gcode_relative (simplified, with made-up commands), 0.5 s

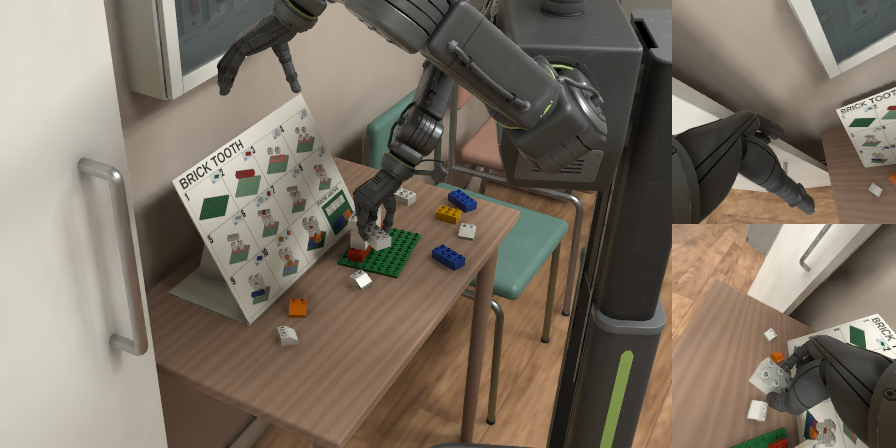R 308 -137 145, 0 1 -100, 82 57 0, 17, tips 13 19 104, 13 59 105, 6 37 56, -8 35 50, -18 34 45. L 472 53 518, 0 0 -100, -100 0 0, 81, tips 13 10 103, 18 -89 104, 3 -90 105, -11 -90 102, -24 -88 86. Base. Camera 258 1225 1058, 7 -83 -55, -100 -9 0

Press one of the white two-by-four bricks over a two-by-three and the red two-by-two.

T1 G91 G1 X26.9 Y-93.2 Z-0.5 A-0.2 B0.0 C-36.9 S1.8
T2 G91 G1 X0.0 Y-0.3 Z0.0
